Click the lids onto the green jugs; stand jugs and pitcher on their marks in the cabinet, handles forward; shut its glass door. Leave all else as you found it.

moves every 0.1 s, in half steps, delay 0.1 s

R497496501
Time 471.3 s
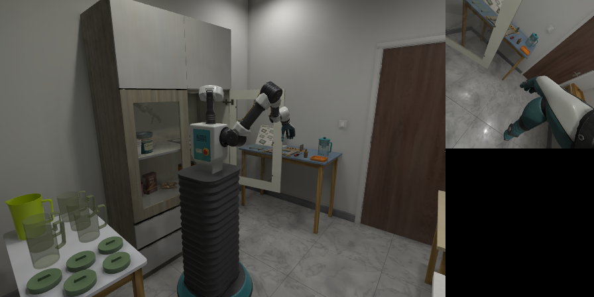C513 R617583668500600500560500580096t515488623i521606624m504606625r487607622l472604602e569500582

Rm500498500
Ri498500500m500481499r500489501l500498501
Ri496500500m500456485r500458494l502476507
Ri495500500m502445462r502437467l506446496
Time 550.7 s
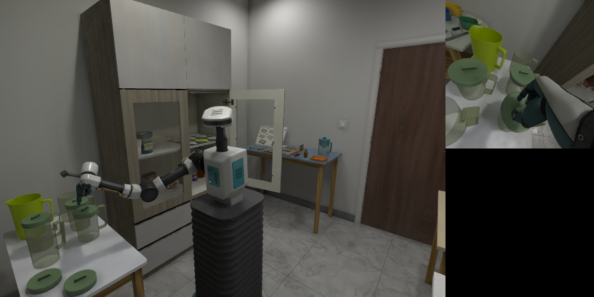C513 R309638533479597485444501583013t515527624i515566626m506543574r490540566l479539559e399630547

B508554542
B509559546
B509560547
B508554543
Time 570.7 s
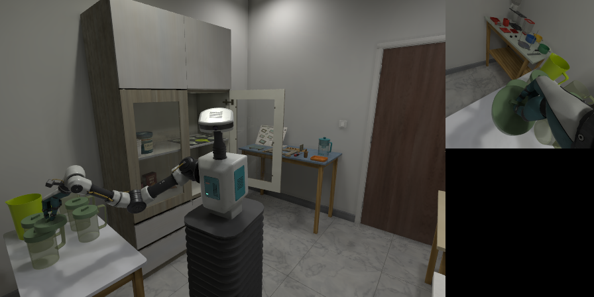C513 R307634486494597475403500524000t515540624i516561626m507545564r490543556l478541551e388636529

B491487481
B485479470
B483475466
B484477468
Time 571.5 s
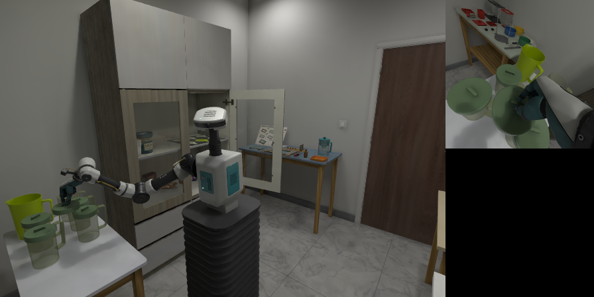C513 R299634524491596475406501535000t516540625i516561626m507545564r490543556l478541551e385636555

B500479488
B499470483
B499463479
B499457476
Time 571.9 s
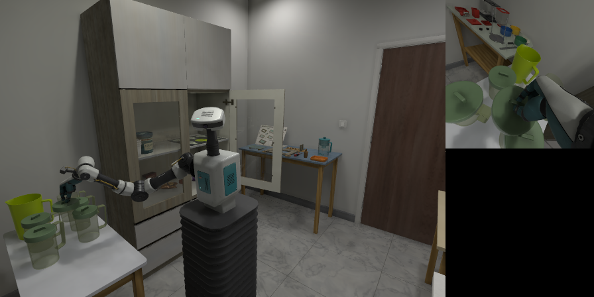C513 R294634533490597476408500538000t515540624i516561626m507545564r490543556l478541551e380636564

B498453474
B498450473
B498450472
B498450472
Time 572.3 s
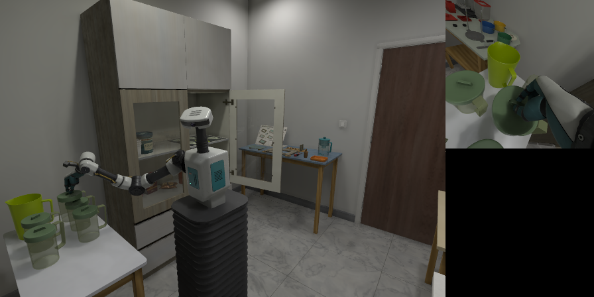C513 R280634563489597477411500545000t515540624i516561626m507545564r490543556l478541551e369636586

B497452472
B498454474
B498460477
B499466481
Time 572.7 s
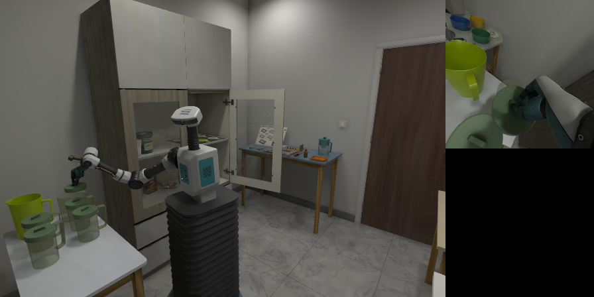C513 R269634595487597478415500552000t515540624i516561626m507545564r490543556l478541551e359636611

B499474485
B500481490
B500490495
hold
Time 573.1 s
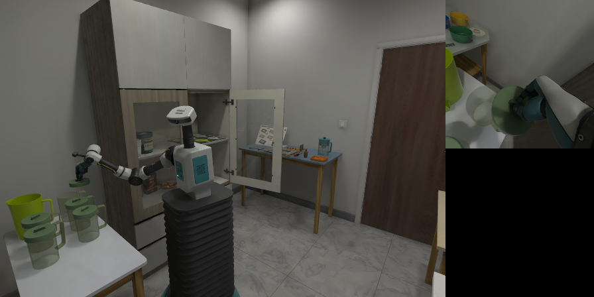C513 R263634613486597478417500556000t515540624i516561626m507545564r490543556l478541551e354636625

hold
hold
hold
hold
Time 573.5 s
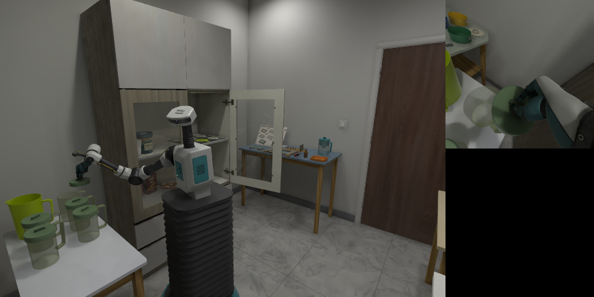C513 R263634613486597479417500556000t515540624i516561626m507545564r490543556l478541551e354636626

hold
hold
hold
hold
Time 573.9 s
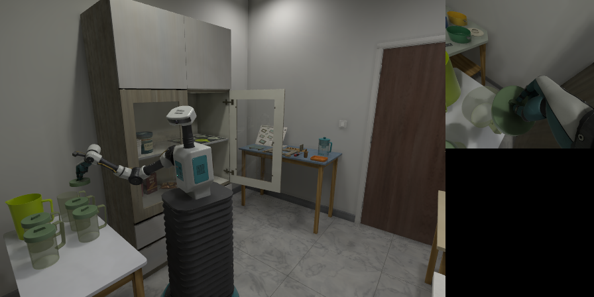C513 R263634614486597479417500556000t515540624i516561626m507545564r490543556l478541551e354636626

R492498482
R480502462
R470506441
R463508430501500503500
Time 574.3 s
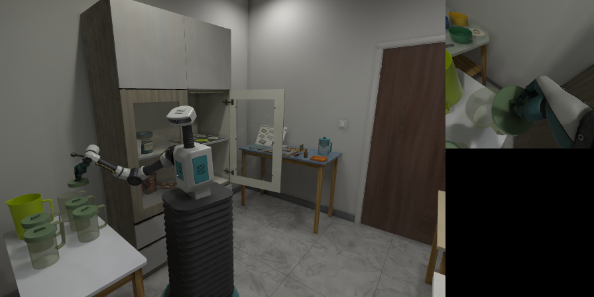C513 R261635611486597478417500556000t515540624i516561626m507545564r490543556l478541551e353635621

R463510430503500503500t501508498i501491497
R468514438m500500499
R480522462t502510497i502490497
R493530484t501509497i501492497
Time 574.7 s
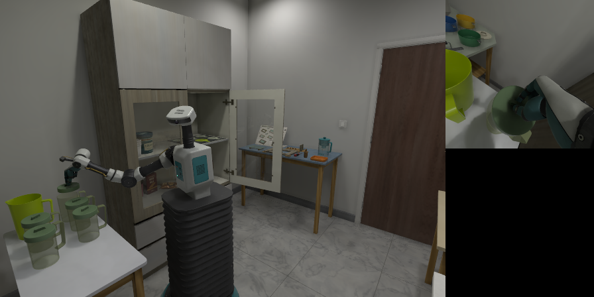C513 R253638597485597480417499556000t515540624i516560625m507545564r490543556l478541551e350632604

R501532498i501493498
R504528500t501508498
R504524500
R504522500
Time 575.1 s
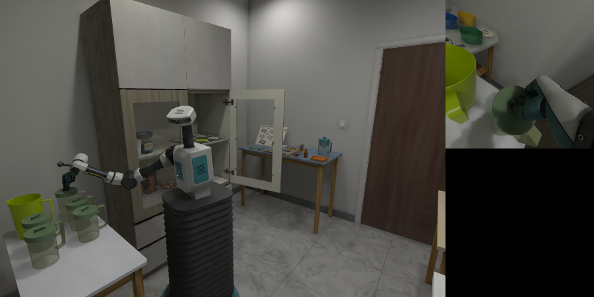C513 R251645595485597480417499556000t516540624i516561625m507545563r490543556l478541551e351634603

R503520499
R503518499
R503510499
hold
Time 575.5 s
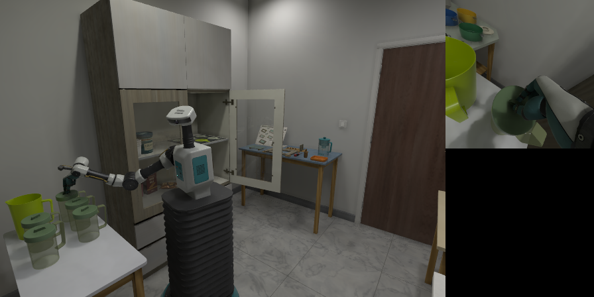C513 R252650595485597480417499556000t516540625i516561625m507545563r490543556l478541551e353636604

hold
R504500501
R504506501i501491497
R502512501t501510496i502489496
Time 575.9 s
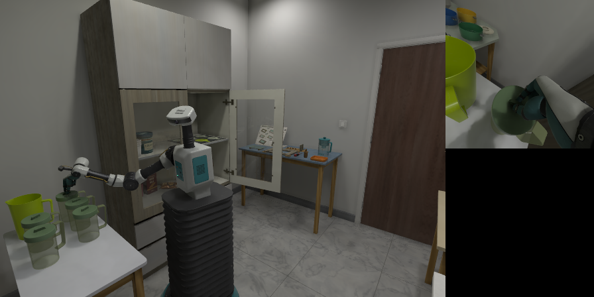C513 R252650595485597480417499556000t516540625i516561625m507545563r490543556l478541551e353637604

R503518499i502488496
R503524499t500512495i502486495
R503528499t500514495i502484495
R503532499t501516494i503483494
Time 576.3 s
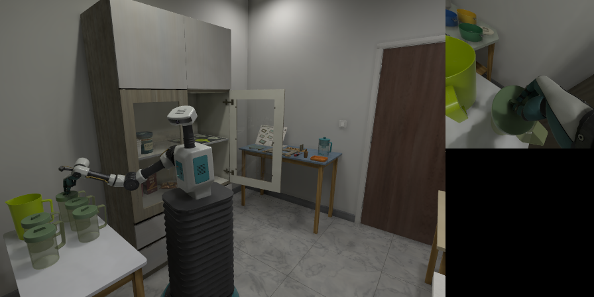C513 R252651595483596479417498556000t516540624i516560625m507545563r490543556l478541551e353637604

R502538501t501517494r500500499
R503542499
R501544498
hold
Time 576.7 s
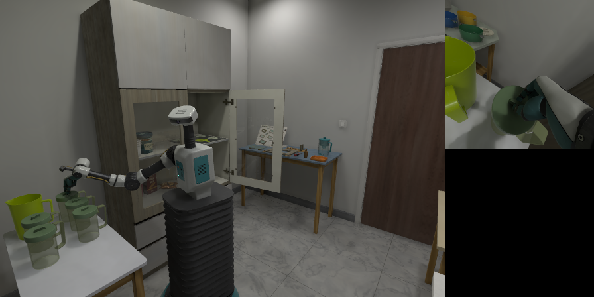C513 R252651595483596479417497556000t517541624i516561625m507545563r490543556l478541551e353637605

R501546498
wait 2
R499534497t500508497i501491497
R501524498t499500500i500499500
R501512498t500498500i500502500
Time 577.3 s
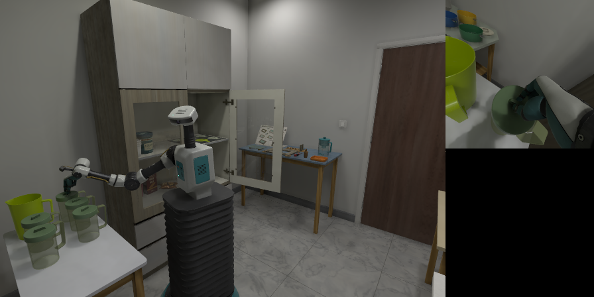C513 R252651595483596479417498556000t517541624i516561625m507545563r490543556l478541551e353637605

R501500498t500499500i500501500
R503486499t500497500i500503500
R503468497t500492500i500506500m500500501r500500501l500500501
R505440498t499484500i499511500m500498504r500498504l500500503
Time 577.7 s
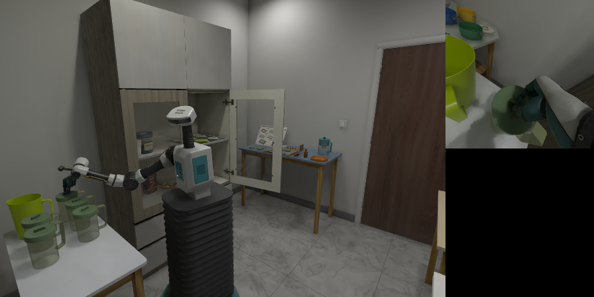C513 R251650595485597480417499556002t517538624i516563625m507545563r490543556l478541551e353636604

R507422498t499487500i499505500m500500506r500499503l500499503
R506422500t498493500m499500506r500498506l501498505
R504430501m499500506l501499503
R502446501m500500502r500500504l500500503
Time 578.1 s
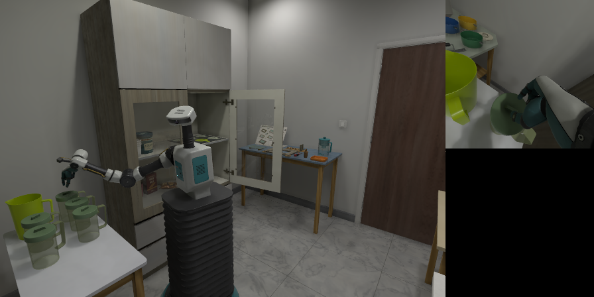C513 R252636595485597480417499556018t515524624i515570625m506544570r490541562l478540556e350630602

R503462499m500500502r500500502l500500502
R503480497m500500502r500500502
Rr500500502l501500501
Rm500500502l501500501
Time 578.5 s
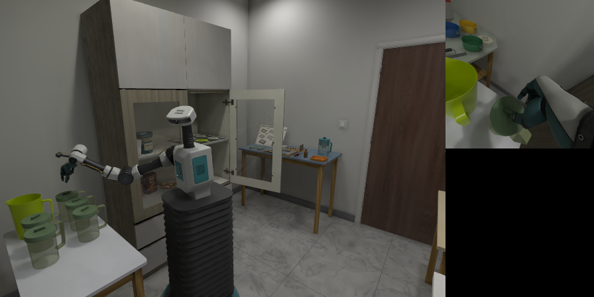C513 R251630595485597480417499556018t515524624i515570625m506544573r490540565l478540558e348626600

Rr500500501
Rm500500501l500499501
hold
Rt500499500i500501500m500500501
Rt500491502i501510502m499501512
Rt500478502i503522502m498510532
Rt500470499i506529499m498539546
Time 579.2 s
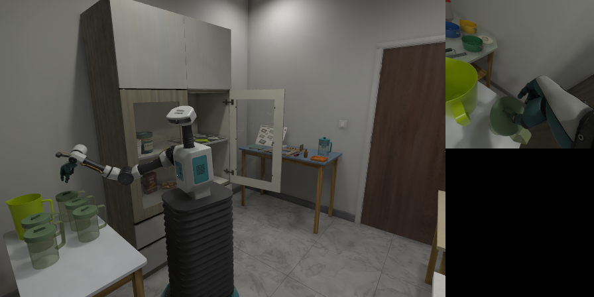C513 R252630595485597480417499556026t515519626i516577627m506543582r490540566l478539560e348626600

Rt500473497i506524497m500560536
Ri505514497m502548517
Rm502527502
hold
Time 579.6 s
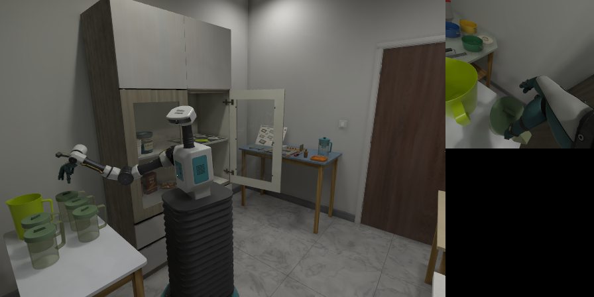C513 R252630595485597480417499556096t515489623i523605624m506601626r490540566l478539560e348626600

hold
R497494501494494504500t500516501i500488501m500489499
R488492502489488506500m500488500
R481492505483482510500t500514501i501488500m500488500
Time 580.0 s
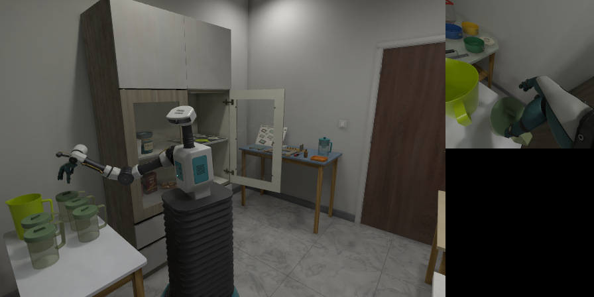C513 R251629595484596477416499554087t515497624i523598626m506599625r490540566l478539560e348626601

R476492506480478513500t500512500i501489500m500488500
R473492509476476518500t500513500i500488500m500488500
R475492509475476520500t500511500i500488500m500488500
R477492510474478522500t500504500i500495500m500495500
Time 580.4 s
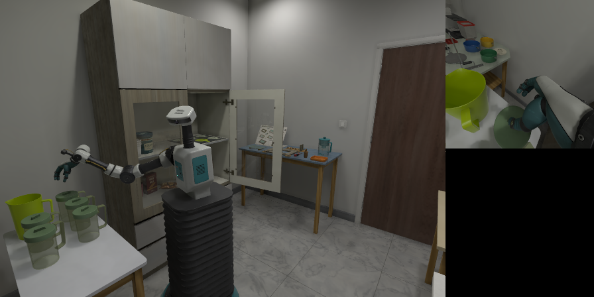C513 R245628596479589460409497540056t515513625i524583625m506584625r490540566l478539560e348626610

R480494512473480524500t500502500i500495500m500495500
R482496512473482526500i500499500m500499500
R485496516475484527500t501507499i500495499m500496499r500500498l501501499
R489498517474486528500t500502500i500498500m500498500r500500499l501500500
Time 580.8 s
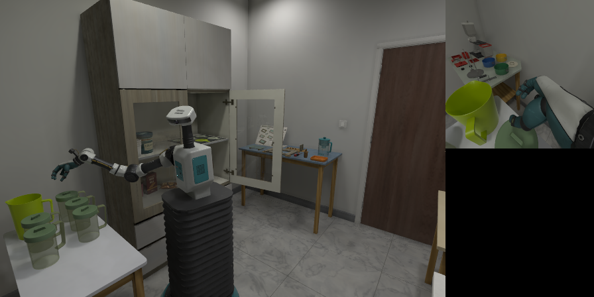C513 R240628597472576441405488528047t515517625i524578625m506579625r490540566l478539559e350629622

R495500519475490531500t501508499i500495500m500495499r500500498l500500499
R499502519475492531500t500497500i500501500m500500501r500500501l500500501
R503502520477494532500
R509504521477498532500
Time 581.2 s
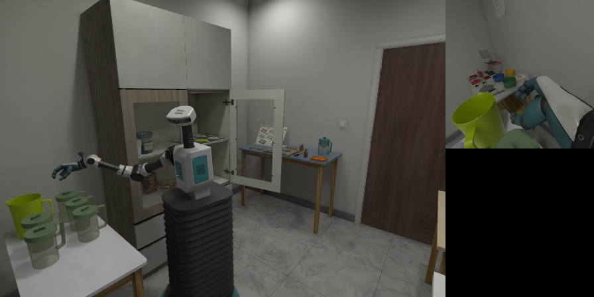C513 R237628601463558427407472525040t515521624i524575625m506576625r490540565l479539559e355633635

R513506520476500534500
R521506519478502534500
R526506517478506534500
R533506513477508532500
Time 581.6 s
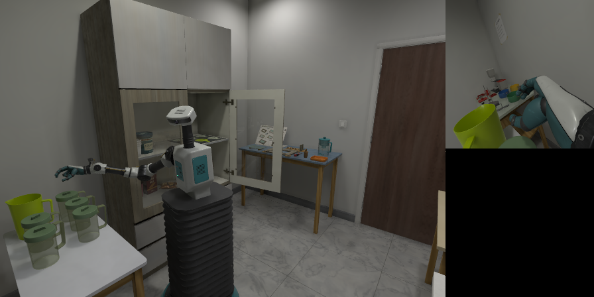C513 R239629605452536420416455531044t515517624i524576625m506577626r490540566l479539560e361637645

R539504511477508532500
R534500507483506526500e526506527
R529496503490506515500e517492534
R523492501492506510500e513490527
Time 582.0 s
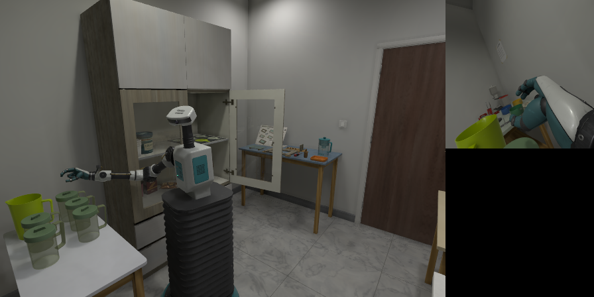C513 R244630607442514420428445542044t515517624i524576625m506577626r490540566l479539560e368641651

R523494501493504508500
R522498498493504508500
R520494497493504508500
R530496501487506510500
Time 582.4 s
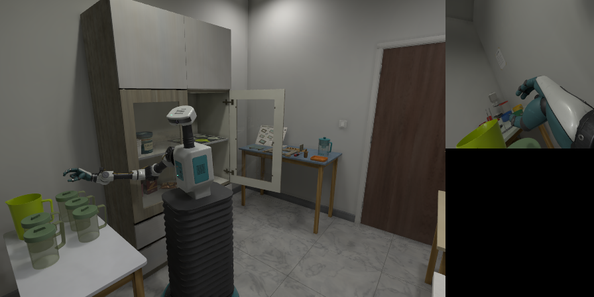C513 R248630608439506421433443547044t515517624i524576625m506577626r490540566l479539560e371641654

R545496505481512516500
R559500508475518520500
R564500508471520519500
R566502507469522514500
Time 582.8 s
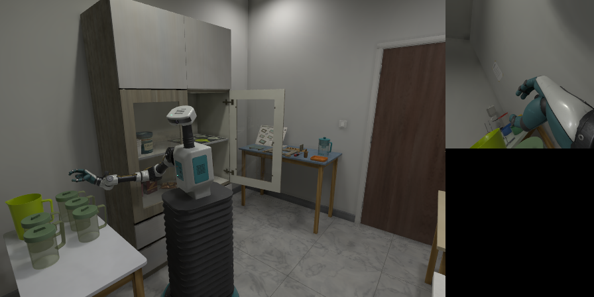C513 R256630610432488428445444562044t515517624i524576625m506577626r490540566l479539560e375643657

R564502506469524507500
R563506503470524501500
R562510501469526496500
R562512496471524491500
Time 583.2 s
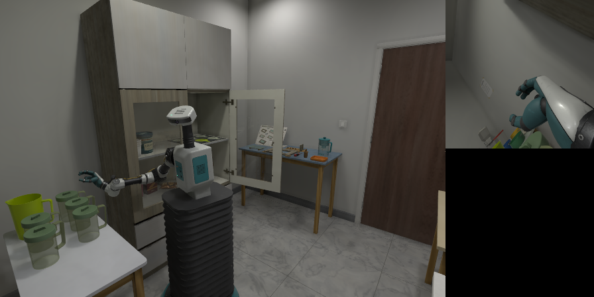C513 R269631612421472445459458581044t515517624i524576625m506577626r490540566l479539560e382647660

R564514491472522485500
R564516484474518479500
R565518478475516475500
R563518471479512472500
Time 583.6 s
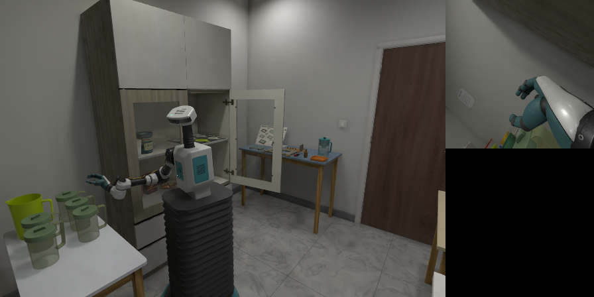C513 R281635611410474464469479593044t515517624i524576625m506577626r490540566l479539560e387650661

R563516467481508471500
R554512467485504473500
R541508473489502479500
R524504484494500489500
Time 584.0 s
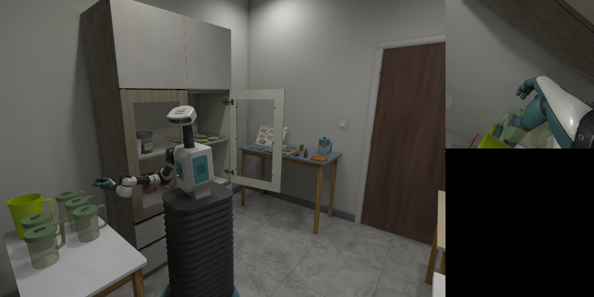C513 R293640605405489472472498596044t515517624i524576625m506577626r490540566l479539560e390653659

hold
hold
R501496498
hold
hold
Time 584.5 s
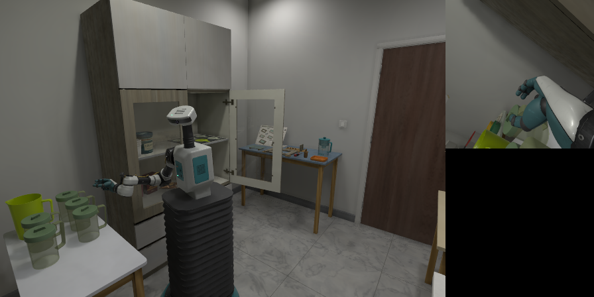C513 R295641604405491472472500596044t515517624i524576625m506577626r490540566l479539560e390653659

hold
R501496496
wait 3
B497500502
B487502509
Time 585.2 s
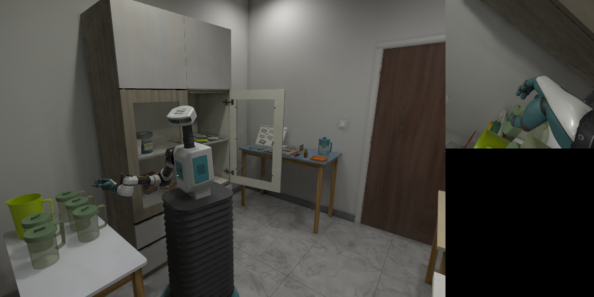C513 R295641604405491472472500596044t515517624i524576625m506577626r490540566l479539560e390654658

B474504518
R510492502500500500500 B460505527
B449506534
B441506540
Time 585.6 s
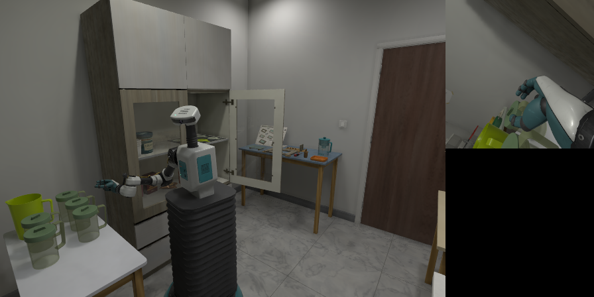C513 R301641600406491467467500594044t515517624i524576625m506577626r490540566l479539560e395653660

B438507543
B438507543
B440506541
R501498498 B448505536
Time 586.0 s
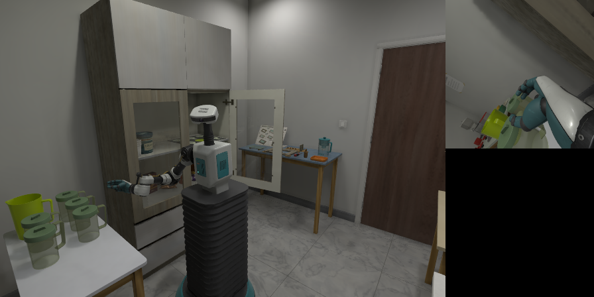C513 R323641595411491456456500590044t515517624i524576625m506577626r490540566l479539560e408654665

B457505530
B469504522
B483502512
hold
